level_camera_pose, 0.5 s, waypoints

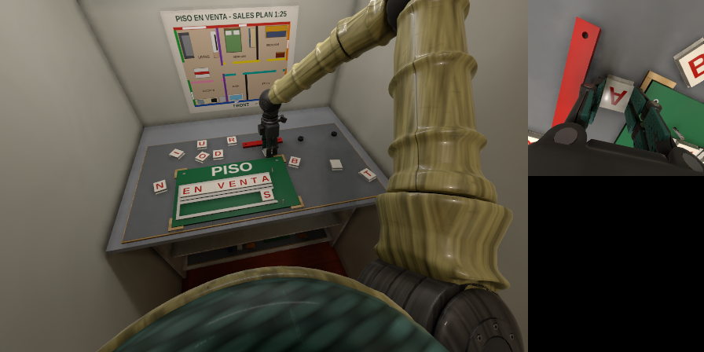R 26 614 722, 1 100 0, 32 0 -95, 44. Head -25 48. Camera 649, 0 74 67, 100 0 0
R507653431501600500532500405044 E500500

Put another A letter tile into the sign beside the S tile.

R507646429501600500532500405040 E502499
